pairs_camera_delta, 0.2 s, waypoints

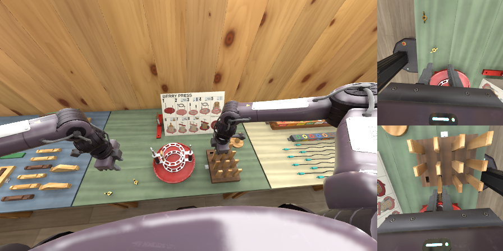R 152 136 674, 0 61 79, 8 79 -61, 9. L -316 173 569, 0 61 79, -7 -79 61, 34. Base. Camera 776, 0 -62 -79

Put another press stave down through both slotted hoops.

R: position x=-4 y=-43 z=-54 rotation rx=-0.5 ry=+0.2 rz=+0.3 grip=-9 | L: position x=+0 y=+0 z=+0 rotation rx=-0.4 ry=-0.4 rz=-0.4 | base forward=+0 left=+0 turn_left=+0.0
